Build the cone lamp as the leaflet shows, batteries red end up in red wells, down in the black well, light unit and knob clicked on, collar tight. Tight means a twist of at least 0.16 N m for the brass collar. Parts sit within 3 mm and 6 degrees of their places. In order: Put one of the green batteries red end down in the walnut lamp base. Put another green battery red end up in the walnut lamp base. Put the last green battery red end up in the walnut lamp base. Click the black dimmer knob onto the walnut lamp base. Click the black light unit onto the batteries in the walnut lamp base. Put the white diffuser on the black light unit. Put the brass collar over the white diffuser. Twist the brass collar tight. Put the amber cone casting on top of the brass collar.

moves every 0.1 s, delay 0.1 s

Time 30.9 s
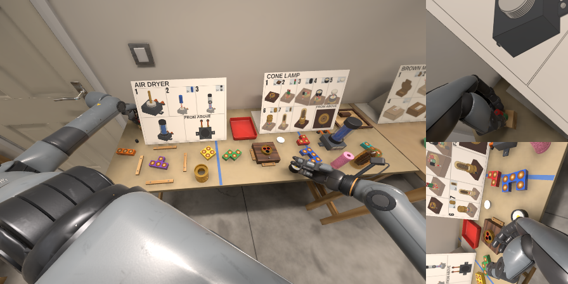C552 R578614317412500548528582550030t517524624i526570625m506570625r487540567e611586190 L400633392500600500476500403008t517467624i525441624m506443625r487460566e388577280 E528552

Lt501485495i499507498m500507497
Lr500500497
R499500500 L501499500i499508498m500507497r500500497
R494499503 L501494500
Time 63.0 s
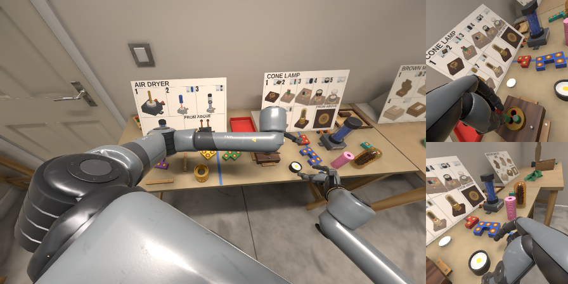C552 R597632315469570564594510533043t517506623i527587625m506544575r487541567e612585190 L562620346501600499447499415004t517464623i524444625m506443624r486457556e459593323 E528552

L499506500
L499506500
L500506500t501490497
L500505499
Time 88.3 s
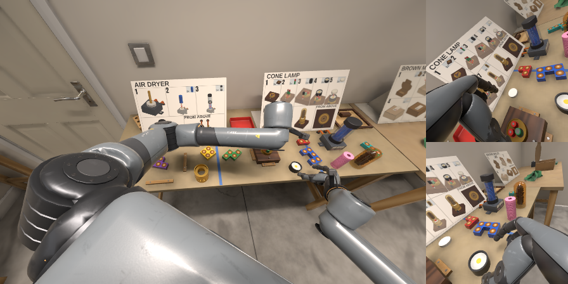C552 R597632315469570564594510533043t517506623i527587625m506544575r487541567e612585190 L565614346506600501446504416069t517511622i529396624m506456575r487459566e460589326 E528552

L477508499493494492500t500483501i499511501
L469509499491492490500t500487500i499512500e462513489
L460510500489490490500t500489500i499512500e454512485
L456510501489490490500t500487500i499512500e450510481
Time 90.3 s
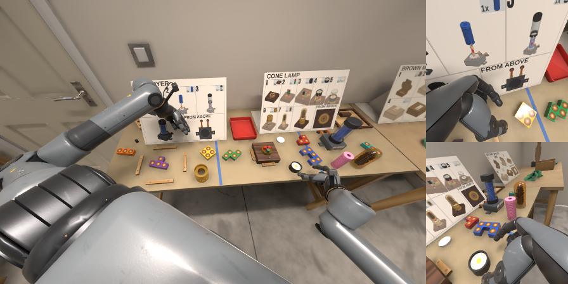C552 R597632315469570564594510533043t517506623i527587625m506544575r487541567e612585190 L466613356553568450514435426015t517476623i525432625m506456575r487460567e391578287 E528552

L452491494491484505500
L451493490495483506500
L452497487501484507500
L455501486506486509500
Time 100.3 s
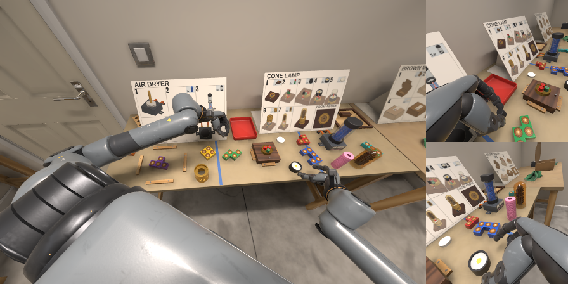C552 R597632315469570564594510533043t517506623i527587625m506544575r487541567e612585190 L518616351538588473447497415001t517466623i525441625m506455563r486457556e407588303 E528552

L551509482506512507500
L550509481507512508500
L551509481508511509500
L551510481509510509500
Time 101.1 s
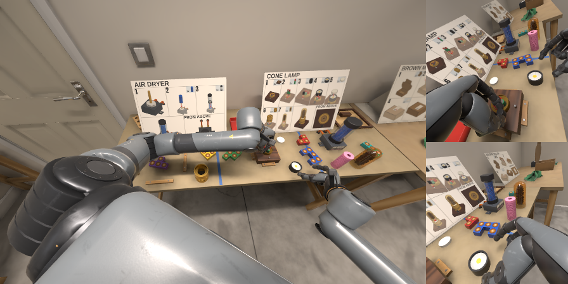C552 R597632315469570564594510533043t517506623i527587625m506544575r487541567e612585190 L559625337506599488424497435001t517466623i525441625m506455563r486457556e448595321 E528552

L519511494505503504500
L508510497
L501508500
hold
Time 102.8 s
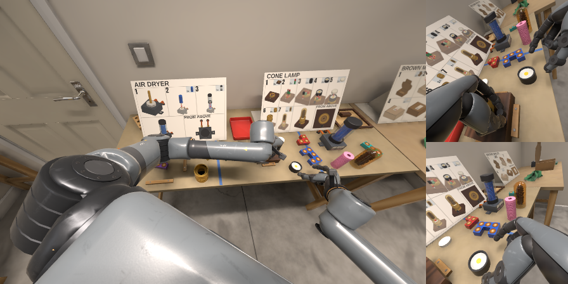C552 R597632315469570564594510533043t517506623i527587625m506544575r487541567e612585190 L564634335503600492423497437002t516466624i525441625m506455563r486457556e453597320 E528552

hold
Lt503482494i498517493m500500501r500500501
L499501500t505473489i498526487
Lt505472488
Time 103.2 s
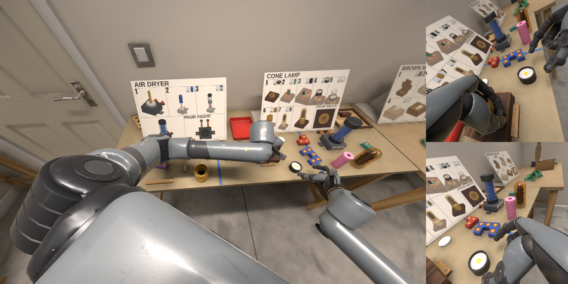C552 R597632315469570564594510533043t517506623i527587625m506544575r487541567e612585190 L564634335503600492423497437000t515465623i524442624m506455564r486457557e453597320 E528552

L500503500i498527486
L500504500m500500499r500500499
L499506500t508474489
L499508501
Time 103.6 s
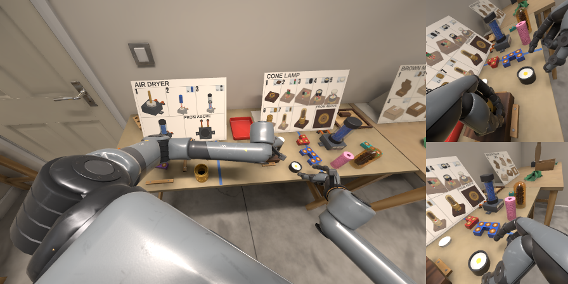C552 R597632315469570564594510533043t517506623i527587625m506544575r487541567e612585190 L564634336503600493423498437000t513464623i524442624m506455564r486457557e453597320 E528552

L499509501
L499510501
L499510500
L499511500t510474489
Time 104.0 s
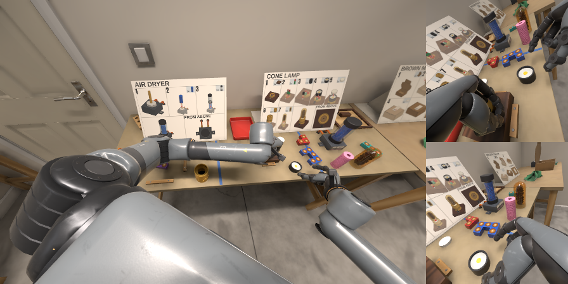C552 R597632315469570564594510533043t517506623i527587625m506544575r487541567e612585190 L564635336504600493423498437000t513464623i524443624m506455563r486457556e453598320 E528552

hold
L499511501499500501500t507474489i498525487
hold
hold
L498506501
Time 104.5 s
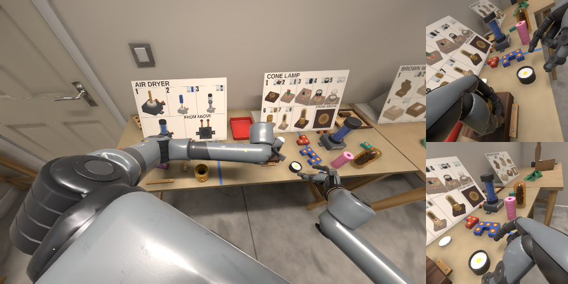C552 R597632315469570564594510533043t517506623i527587625m506544575r487541567e612585191 L564635336504600492422498437000t512464622i524443624m506455563r486457556e454598320 E528552

L498499502
L499496502e499495504
L499496501
hold
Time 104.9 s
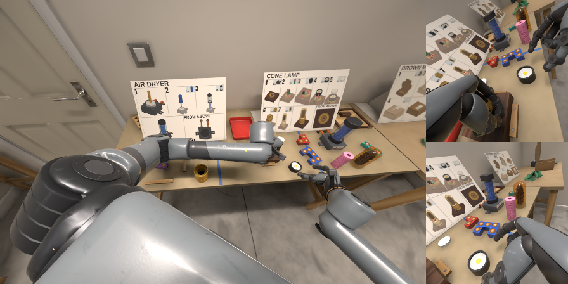C552 R597632315469570564594511533043t517506623i527587625m506544575r487541567e612585190 L563634335503600492423497437000t510463622i524444624m506455563r486457556e453596320 E528552

hold
hold
hold
L499499500
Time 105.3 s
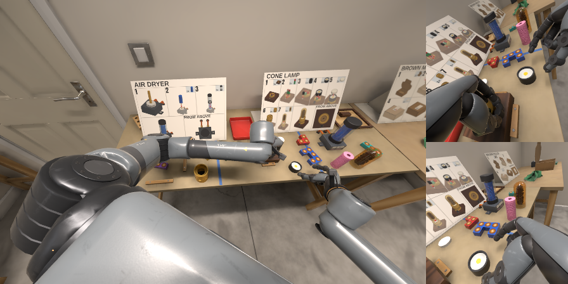C552 R597632315469570564594510533043t517506623i527587625m506544575r487541567e612585190 L564634335503600492423497437000t510463622i524444624m506455563r486457556e453596321 E528552

hold
hold
L499499500
Lt512475490
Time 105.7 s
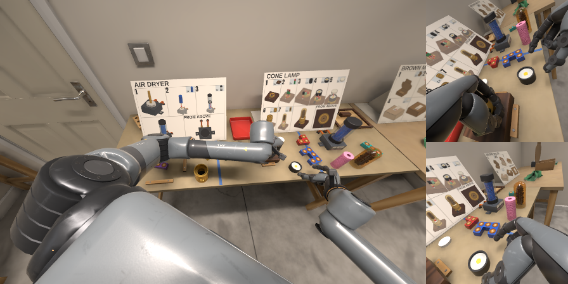C552 R597632315469570564594510533043t517506623i527587625m506544575r487541567e612585190 L564634335503600492423497437000t510463622i524444624m506455563r486457556e453596321 E528552

hold
hold
hold
hold
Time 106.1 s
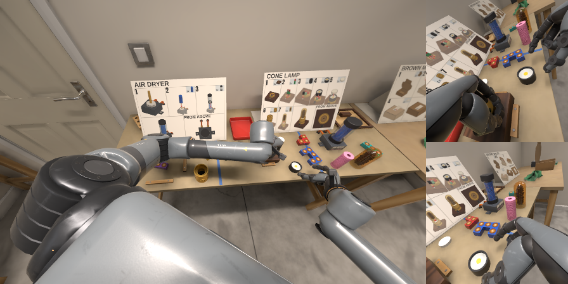C552 R597632315469570564594510533043t517506623i527587625m506544575r487541567e612585190 L564634335503600492423497437000t511463622i524443624m506455563r486457556e453596321 E528552

L499500500
L499501500
L499503500
L499505500
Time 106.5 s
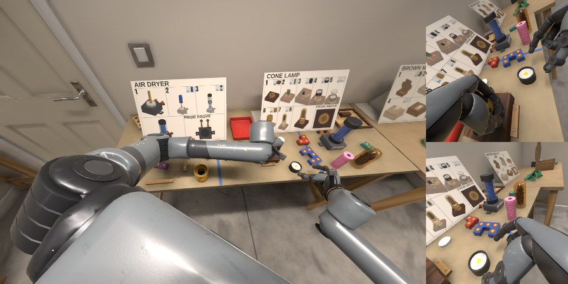C552 R597632315469570564594510533043t517506623i527587625m506544575r487541567e612585190 L564634335503600492423497437000t511463622i524443624m506455563r486457556e453597320 E528552

L499505500
L499505500
L499507500
L499508500
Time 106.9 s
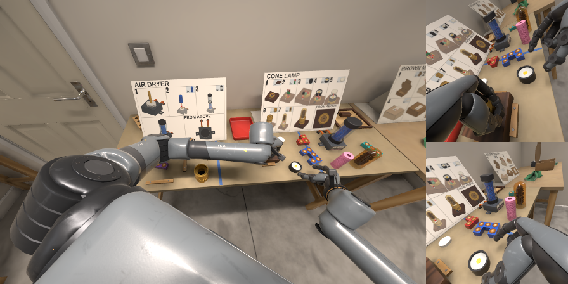C552 R597632315469570564594510533043t517506623i527587625m506544575r487541567e612585190 L564635336503600492423498437000t511463622i524444624m506455563r486457556e453597320 E528552

L499510500
L499512501
L499514501
L499516501t509475490
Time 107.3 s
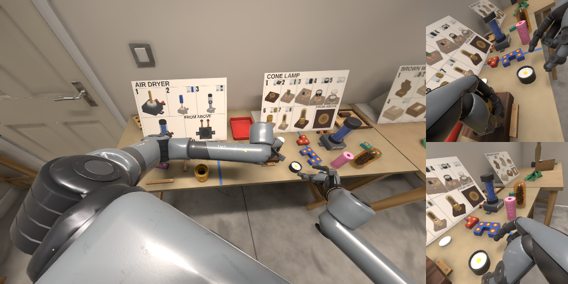C552 R597632315469570564594510533043t517506623i527587625m506544575r487541567e613585191 L564635336504600493422498437000t511463622i524444624m506455563r486457556e454597321 E528552

L499517501
hold
L501502503500500500500
hold
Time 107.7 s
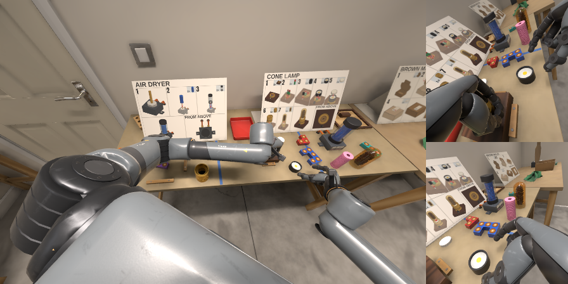C552 R597632315469570564594510533043t517506623i527587625m506544575r487541567e612585191 L564635336503600492422498437000t509462622i524444624m506455563r486457556e454597321 E528552

hold
Li498522489
hold
hold
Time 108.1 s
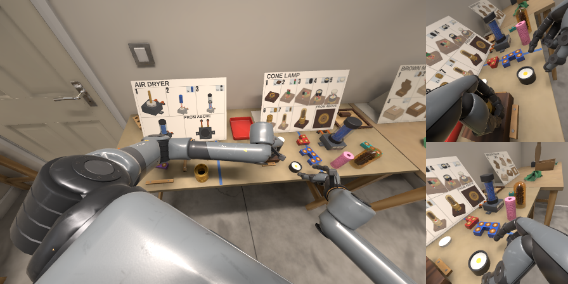C552 R597632315469570564594510533043t517506623i527587625m506544575r487541567e612585190 L564635336504600493422498437000t509463622i524445624m506455563r486457556e453597320 E528552

L500500502
L500499501
hold
L500499501
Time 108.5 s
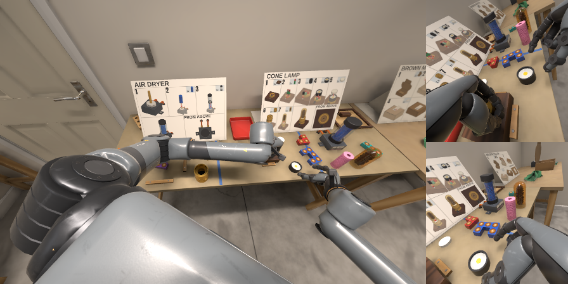C552 R597632315469570564594510533043t517506623i527587625m506544575r487541567e612585190 L564635336504600492422498437000t509463622i524445624m506455563r486457556e453597320 E528552

hold
hold
Lt511474489
hold
hold
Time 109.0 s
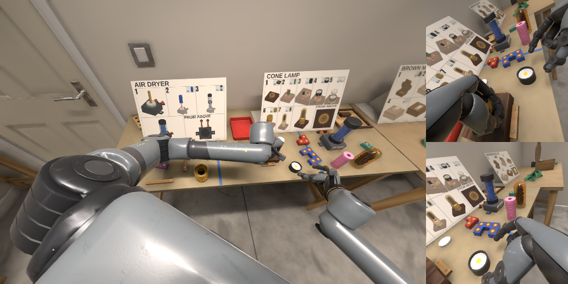C552 R597632315469570564594510533043t517506623i527587625m506544575r487541567e612585190 L564635336504600493422498437000t508463622i524445624m506455563r486457556e453597320 E528552

L500499501
L500498502
hold
hold
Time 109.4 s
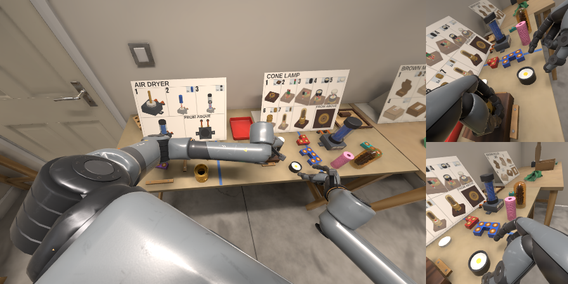C552 R597632315469570564594510533043t517506623i527587625m506544575r487541567e612585190 L564635336504600492422498437000t508463622i524445624m506455563r486457556e453597320 E528552

L500499501
hold
hold
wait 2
L500500501
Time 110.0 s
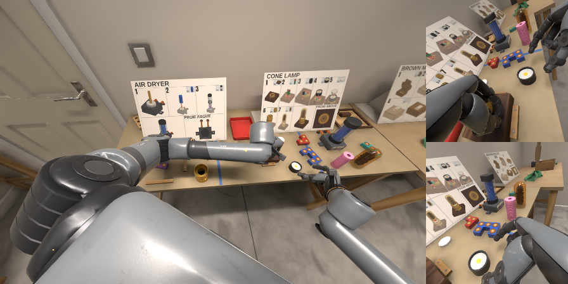C552 R597632315469570564594510533043t517506623i527587625m506544575r487541567e612585190 L564634336504600492422498437000t508463622i524445624m506455563r486457556e453597320 E528552

L500501501t512475490i498523488
L500503501
L500505501
L500506501
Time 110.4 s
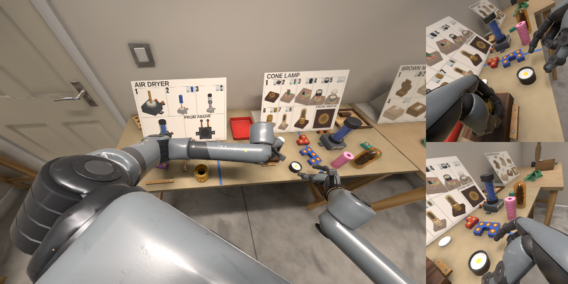C552 R597632315469570564594510533043t517506623i527587625m506544575r487541567e612585190 L565635336504600493422499437000t508463622i524445624m506455563r486457556e453597320 E528552

L500507502
L500509502
L499511502
L499513502
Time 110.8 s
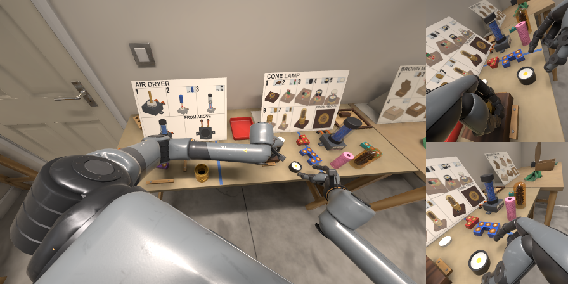C552 R597632315469570564594510533043t517506623i527587625m506544575r487541567e613585191 L565635336504600493422499437000t508463622i524445624m506455563r486457556e454597321 E528552

L499515502
L499517502
L499519502
L499521502
L499523502
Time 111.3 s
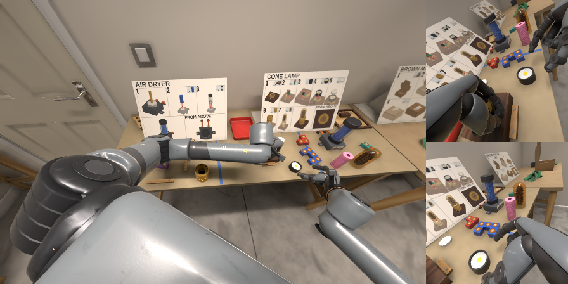C552 R597632316470570564594510533043t517506623i527587625m506544575r487541567e613585191 L565635337505600494422499437000t508462622i524445624m506455563r486457556e454598321 E528552

L502503503500500500500
L501502503499500501500
L501503503
hold
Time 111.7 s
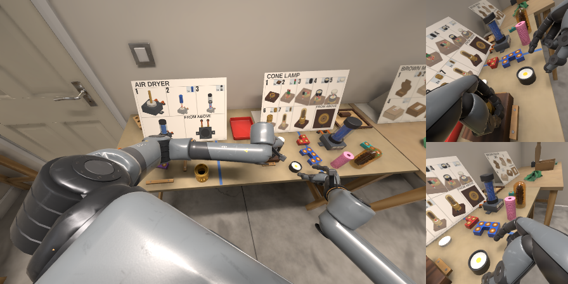C552 R597632315469570564594511533043t517506623i527587625m506544575r487541567e612585190 L565635335503600492422498437000t508463622i524446623m506455563r486457556e453597320 E528552

hold
hold
L499501501
L498499501
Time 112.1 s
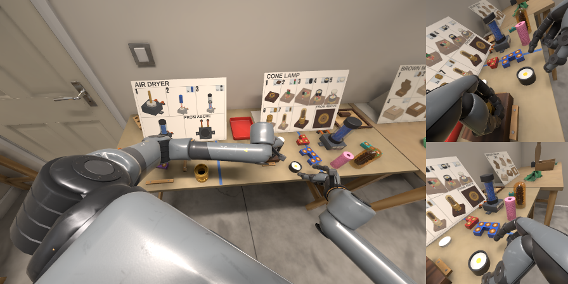C552 R597632315469570564594510533043t517506623i527587625m506544575r487541567e612585190 L565635336504600493422498437000t508463622i524446624m506455563r486457556e454597320 E528552

hold
L499499501
hold
hold
hold
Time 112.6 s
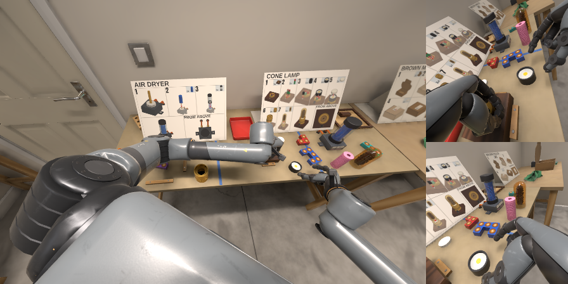C552 R597632315469570564594510533043t517506623i527587625m506544575r487541567e612585190 L564635336504600493422498437000t508463622i524446624m506455563r486457556e453597320 E528552

L499499501
L499498501
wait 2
Lt511474489i498522488
hold
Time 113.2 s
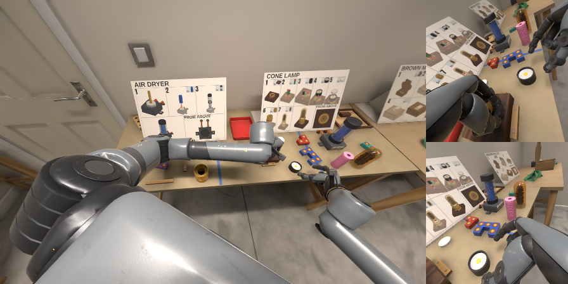C552 R597632315469570564594510533043t517506623i527587625m506544575r487541567e612585190 L564635336504600493422498437000t508463622i524445624m506455563r486457556e453597320 E528552

hold
Lt506487496i499511495
Lt500501500i500501500
Li500499500
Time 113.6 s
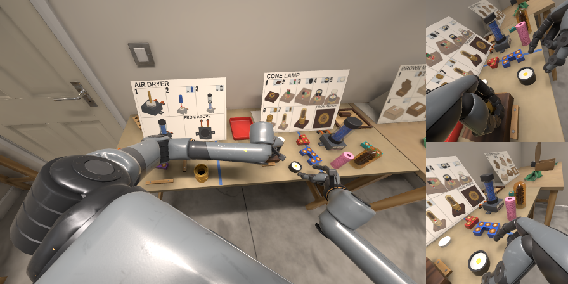C552 R597632315469570564594510533043t517506623i527587625m506544575r487541567e612585190 L564634336504600493422498437000t508463622i524445624m506455563r486457556e453597320 E528552

Lt500502500i500499500
Lt501501500i500499500
Lt501502500i500498500
Lt505508501i501492500m500501504r500501504
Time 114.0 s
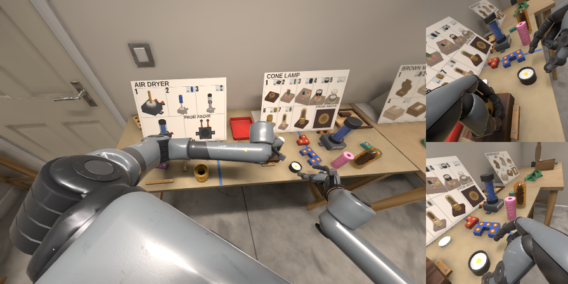C552 R597632315469570564594510533043t517506623i527587625m506544575r487541567e612585190 L564634336504600493422498437001t507466622i524442624m506455563r486457556e453597320 E528552

Lt507507501i501490500m500500506r500501505
Lt507505501i501494500m500500506r500501505
Li500498501m500500506r500501506
Lt503500501m500500505r500501505
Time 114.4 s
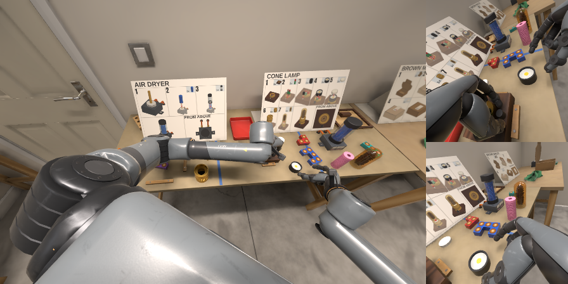C552 R597632315469570564594510533043t517506623i527587625m506544575r487541567e612585190 L564634336504600493422498437011t515473623i525434624m506456569r487459561e453597320 E528552

Lm500501505r500501504
L499499500t501500500m500500503
L498499501r500500501
L498499501r500500501
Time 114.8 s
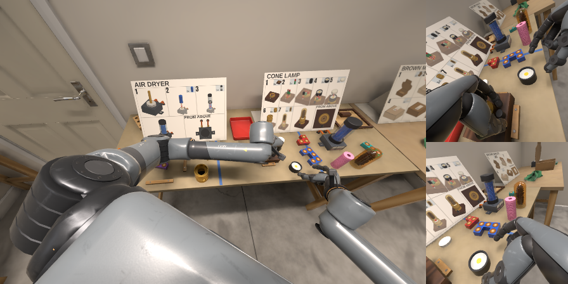C552 R597632315469570564594510533043t517506623i527587625m506544575r487541567e612585190 L564634336504600493422498437011t517473624i525434625m506456575r487460566e453597320 E528552

L498499501
hold
hold
hold
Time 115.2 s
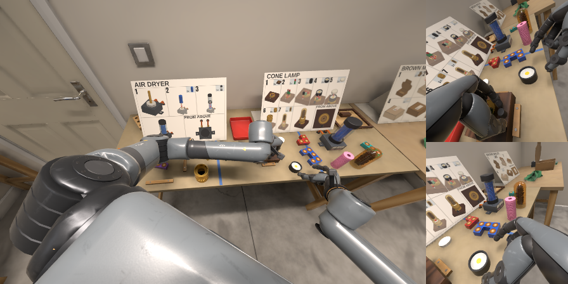C552 R597632315469570564594510533043t517506623i527587625m506544575r487541567e612585190 L563634336504600493422498437011t517473623i525434625m506456575r487460567e452597320 E528552

L500495499
L500491499
L500489499
L500491500
L500494500
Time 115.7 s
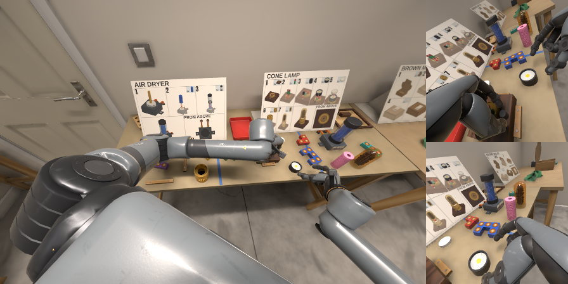C552 R597632315469570564594510533043t517506623i527587625m506544575r487541567e612585190 L563630336504600493422499437011t517473623i525434625m506456575r487460567e453596321 E528552

hold
hold
hold
Lt500496500i499506499
hold
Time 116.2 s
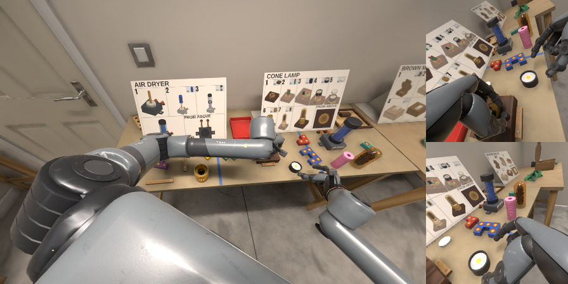C552 R597632315469570564594510533043t517506623i527587625m506544575r487541567e612585190 L563629336504600493422498437010t517472623i525435625m506456575r487460567e453596321 E528552

Lt500496500i499506500
Lt500496500i499504500
Li499504500
Lt500496500i499505500
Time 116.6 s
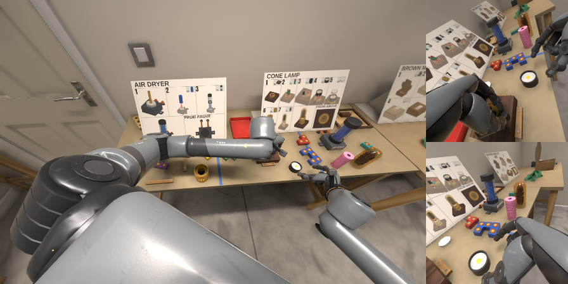C552 R597632315469570564594510533043t517506623i527587625m506544575r487541567e612585190 L563629336504600493422498437002t517467623i524442625m506456575r487460567e453596321 E528552

Lt500496500i499505500
Lt500496500i499505500
Lt500496500i499505500
Lt500496500
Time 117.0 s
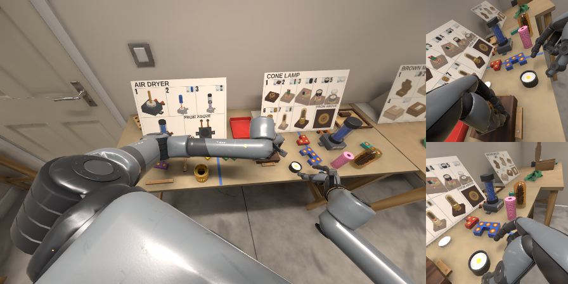C552 R597632315469570564594510533043t517506623i527587625m506544575r487541567e612585190 L563629336504600493422498437000t517463623i524448625m506456575r487460567e453596321 E528552

Lt500496500
Lt500496500
Lt501497499i500504499
Lt501491497i499511496m500500498r500500498
Lt501496498i500505498m500500497r500500497
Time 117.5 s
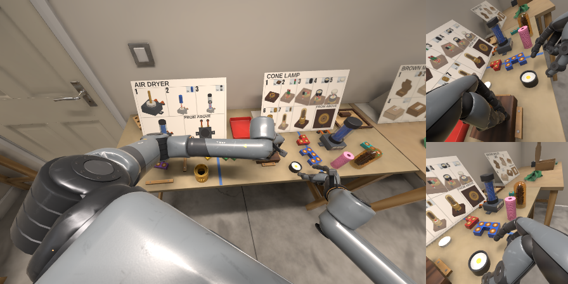C552 R597632315469570564594510533043t517506623i527587625m506544575r487541567e612585190 L563629336504600493422498437000t517460624i524450625m506456575r487460566e453596321 E528552

L500501500t501497499
Li500502499m500500497r500500497
L500502500t501497499i500499500r500500499
L500502500m500501500
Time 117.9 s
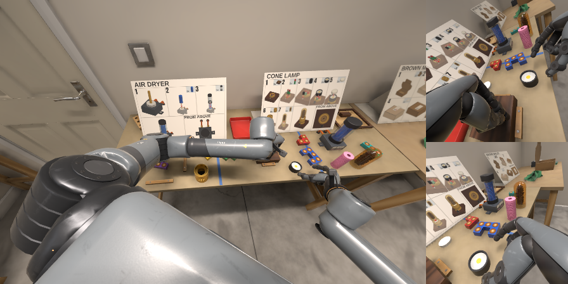C552 R597632315469570564594510533043t517506623i527587625m506544575r487541567e612585190 L563630336504600493422498437000t516462624i524452624m506456571r487460563e453596321 E528552

L500503499m500500502r500500501
L500504499m500500502r500500502
L500504500
L500504500r500500501
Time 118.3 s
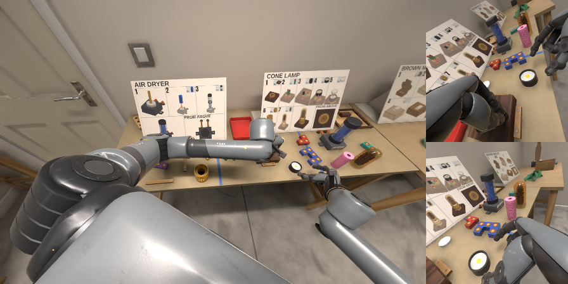C552 R597632315469570564594510533043t517506623i527587625m506544575r487541567e612585190 L564631336504600493422499437000t516462624i524452624m506456572r487460565e453597321 E528552

L500505500t501492498i500503499
L499506500t502487496i500508496m500500498r500500498
L499507500t502486496i499509496m500500497r500500497
L499509500t503482494i499514493
